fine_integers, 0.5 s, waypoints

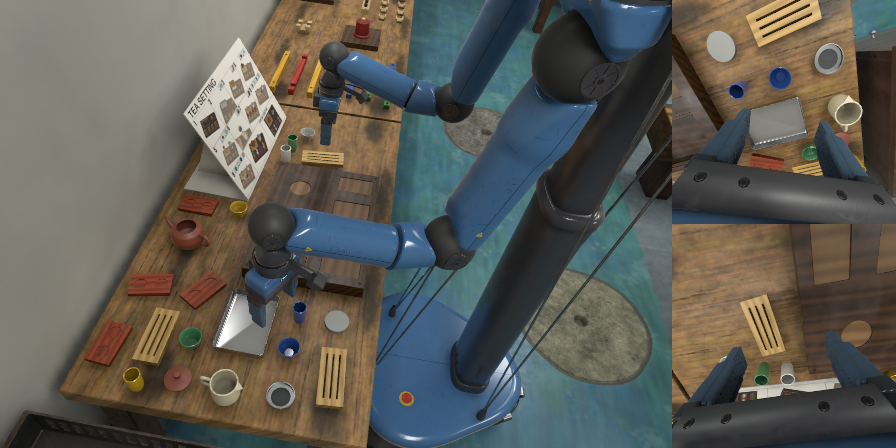R 449 -300 153, 0 0 -100, 0 100 0, 94. L 459 322 185, -1 0 -100, 47 88 0, 77. Base. Camera 326 833 985, 4 -68 -73, -99 -14 8
44916,-30043,15280,-21,31410,4,9400,45940,32222,18549,-7653,-30409,8,7700,0,0,0

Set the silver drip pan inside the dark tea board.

44890,-30081,15279,-21,31383,1,9400,50651,29895,14452,-16847,-26532,-40,7700,37,-11,2
